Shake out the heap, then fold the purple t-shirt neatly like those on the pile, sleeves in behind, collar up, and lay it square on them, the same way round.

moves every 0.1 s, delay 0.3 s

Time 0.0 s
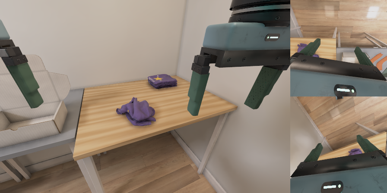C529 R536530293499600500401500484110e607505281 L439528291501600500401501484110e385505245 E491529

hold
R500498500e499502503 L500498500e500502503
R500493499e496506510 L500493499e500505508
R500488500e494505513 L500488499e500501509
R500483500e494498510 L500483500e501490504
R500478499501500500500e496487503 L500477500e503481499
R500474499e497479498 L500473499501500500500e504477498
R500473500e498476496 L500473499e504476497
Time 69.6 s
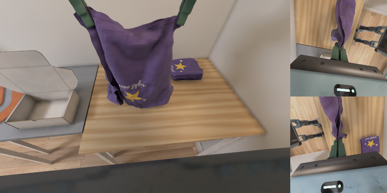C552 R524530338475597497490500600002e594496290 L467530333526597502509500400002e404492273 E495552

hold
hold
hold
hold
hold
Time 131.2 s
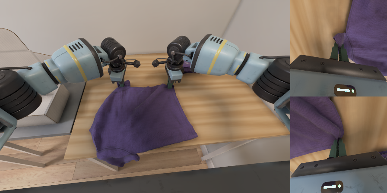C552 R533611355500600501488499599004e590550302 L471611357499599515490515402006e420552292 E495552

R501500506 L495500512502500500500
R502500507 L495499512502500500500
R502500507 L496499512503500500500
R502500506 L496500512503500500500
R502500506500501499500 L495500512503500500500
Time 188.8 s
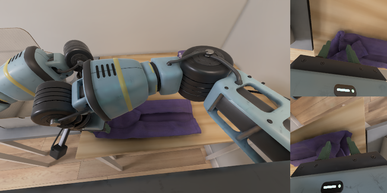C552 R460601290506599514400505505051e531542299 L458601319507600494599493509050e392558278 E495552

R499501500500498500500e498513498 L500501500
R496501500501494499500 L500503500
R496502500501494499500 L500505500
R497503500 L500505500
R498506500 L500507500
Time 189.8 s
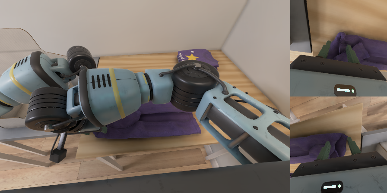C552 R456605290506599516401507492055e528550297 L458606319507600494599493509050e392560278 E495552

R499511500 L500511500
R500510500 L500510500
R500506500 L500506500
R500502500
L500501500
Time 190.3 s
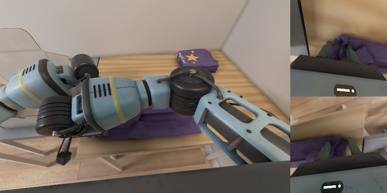C552 R455611290506599516401507492055e528553296 L458612319507600494599493509050e392563277 E495552

hold
L500500500
hold
hold
R501501500500500500492 L501500500500500500493
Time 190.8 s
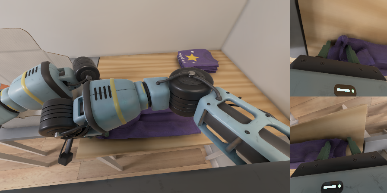C552 R455613290506599516401507492055e528554296 L458614319507600494599493509050e392564277 E495552

R502501500500500500485 L501501500500500500486
L502501500
R501500500500500500490 L502501500500500500490
R502500500500500500490 L502500500500500500490
R502501500500500500491 L501500501500500500493
R502501501 L501500501
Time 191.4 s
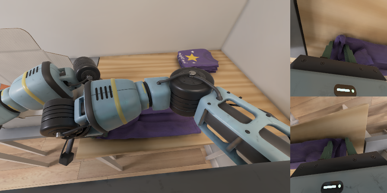C552 R455613290506599516401507492040e528554296 L459614319507600494599493509036e393564277 E495552

R502501501500500500493 L502501500500500500493
R502501500 L502501500
R502501500500500500493 L502501500500500500495
R502501501500500500493
R502501500 L501501501
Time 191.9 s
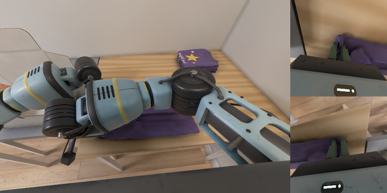C552 R456613290506598516401507492014e529554297 L460614319508600494599493509013e393564277 E495552

R502502500 L502501501
R503502500
hold
hold
hold
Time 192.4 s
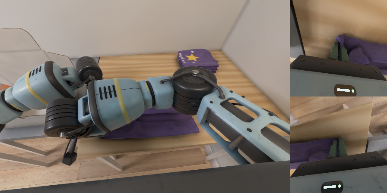C552 R458613290506598516401507492006e530554297 L461614319508600494599493509007e394564278 E495552

R500498501 L501498500
R501495501 L501495500
R501491500 L501491501500500499500
R501487500 L501488501
R501485500 L501486500500500499500
R502485500500499500495 L502486500
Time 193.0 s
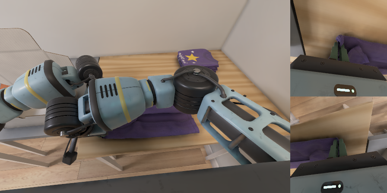C552 R458612290506598516401507492006e530553298 L461612319508599494599493509007e394563278 E495552

R504483501 L503485500500499499500e500491503
R506482501500500498500 L505483501500499498500e500490503
R508480501 L507482501500500498500
R510478501500500498500e504482503 L509481501501500498500
R512477501500501497500e505476503 L511480501
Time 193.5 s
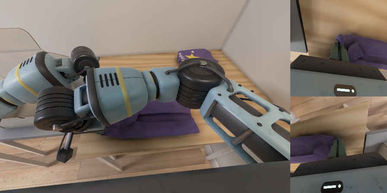C552 R460603291506598516401507491004e532549299 L462604319510599494599491510007e394560279 E495552

R513476501500501497500e507476503 L512480501500500498500
R515478502500500498500e509475503 L512481501
R516480502500500498500e512474503 L513483501500500498500
R517481501e514479503 L515483502
R518481502e516480503 L516484502
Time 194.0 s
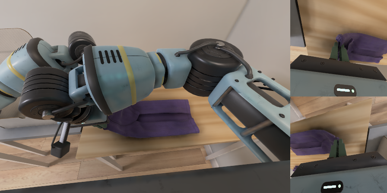C552 R466591291510598517401512492004e535539301 L468594320514599494599487510007e396555282 E495552

R520482502e518476502 L518484502e508496505
R522482502e521480502 L520484502e518490510
R524483502 L522485502
R526486503 L523488502
R527490503 L522491502
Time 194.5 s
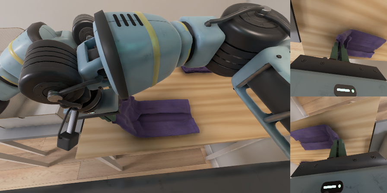C552 R476580292512598517401513492004e543526302 L476584321515599495598485510007e403551286 E495552

R526493502 L522494502
R526496502500500501500 L523496502500500501500
R527498502500500503500 L524498502500500502500e522489507
R528499503499500504500 L525499502500500502500e523483507
R528499503499499504500 L524499503500500502500e524486506
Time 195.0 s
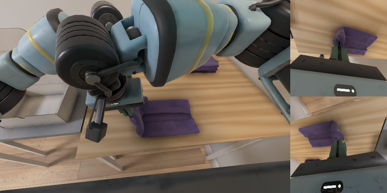C552 R489574293511598517401513492004e557522304 L488579322515599494598486510007e414547291 E495552

R529499503499499504500 L524499503500500502500
R529500503500499504500 L524499502500500502500
R528500502500499504500 L524499502500500502500
R526500502499500504500 L523500502500500502500
R524502502499500504500e535504490 L522502502
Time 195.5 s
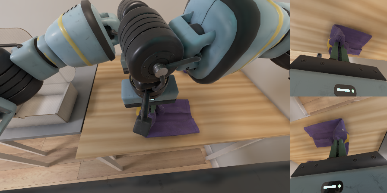C552 R506573295503599516401504491004e577524304 L502578323510599494599490510007e427541294 E495552

R524505502499499504500 L521504502
R524508502500499504500 L520506502
R524511502500500504500 L520509502
R522512502499500505500 L520511502
R521514501499499505500e531520483 L518512502
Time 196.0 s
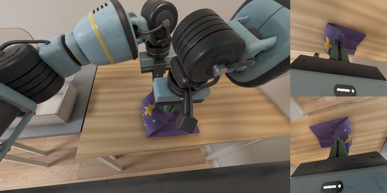C552 R520575296495599515401496489004e597527299 L515579324508599494599493510007e441539295 E495552

R519514502500499504500e528518483 L516512502
R516514501500499504500e525515483 L514512502
R514514501500499503500 L513512501
R514515501499500503500 L511512501500500499500
R513514501499500503500 L511511501501500498500
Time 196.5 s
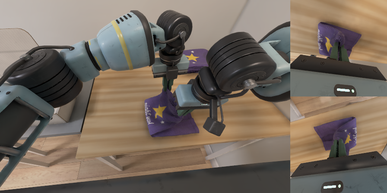C552 R531582297486598515401488489004e614537290 L524586325508599494599493510007e451542295 E495552

R512515501 L510514501501500498500
R510515501500499502500 L509513501500500498500
R509515501 L507512502500500498500
R507512500500500502500 L506510501500500498500
R505509500500500503500 L505508500
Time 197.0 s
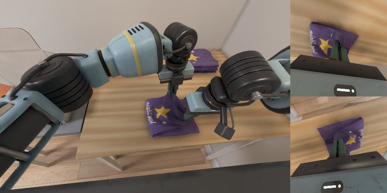C552 R538590298481597514402483488004e624542282 L531593326510599494599490510007e456545294 E495552

R503505500 L502504500
hold
hold
hold
hold
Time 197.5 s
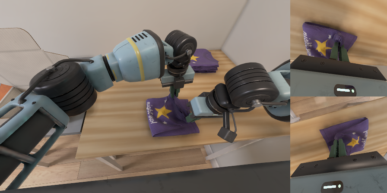C552 R541595298477596514403479487004e629546276 L533597326512599494599488510007e458547293 E495552

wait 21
R501502499499500500500 L502502500501500499500
R504504499499500501500 L504503501501500498500
R506506499499500501500 L506504501501500497500
R507506499499500501500 L507505500501500497500
R507507499499500501500 L506506500501500498500
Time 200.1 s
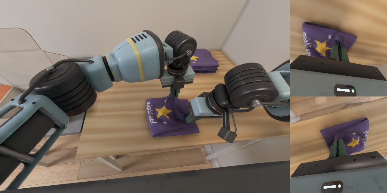C552 R541595298478597513403479488004e629546276 L533597326513599495599487510007e458548293 E495552

R507508499499500501500 L506506500501500498500
R506508499499499501500 L506505500501500497500
R505507499 L505506500
R505507499499500501500 L504506501501500498500
R505508499 L504507500501500498500
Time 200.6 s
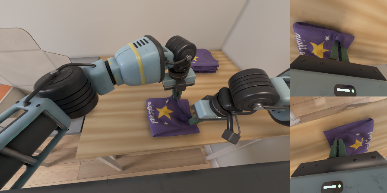C552 R545599298476596512403477488004e633547271 L537600326518598496598482510007e458550293 E495552

R504508499500500502500 L503507500500500498500
R503508498 L504507500500500498500
R503508499 L504507500500500498500
R503508499499500501500 L503507500
R502507499 L502506500500500498500
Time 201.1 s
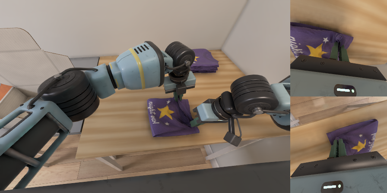C552 R547603297473596511404475488004e635548267 L539603326522598497597479510007e458552292 E495552

R502505499500499501500 L501505500
R501502500500499501500 L500503501
hold
hold
R500501499
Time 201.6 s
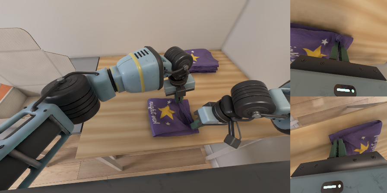C552 R549607297472595511405473487004e637549265 L540607326525597497597476510007e458555292 E495552

hold
R500500500500500499510 L500500500500499499505
R501500500500501497505
R501500500500501496500 L501500500501500499509
R501500500501501496504 L503499500501500498500
R501499500501501496515 L503500500500500498508
R502499500500500495500 L503500500
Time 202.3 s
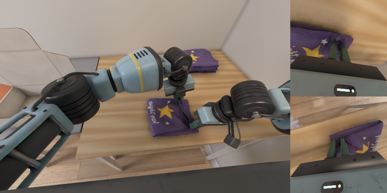C552 R549607297473596511404475488011e636550265 L540607326525597497596475511012e458555292 E495552

R502500501500500495500 L504500500500500498500
R502501500500501494500e494497510 L505499500501500496500
R504501500500501493500 L506499500501499495500
R505501500500501493500 L506499501501499496500
R506502500499501493500 L507500501501500496500
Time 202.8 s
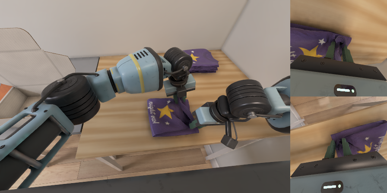C552 R550607297482598512402483489022e634550269 L542607326528596498595472510024e458556292 E495552

R506502500499501493500 L508499501501500495500
R506501500499501493500 L508499501501500495500
R507501500500501493500 L507500501501500495500
R507501500500500494500 L507500500501500496500
R506500500499500495500 L508500501501500496500
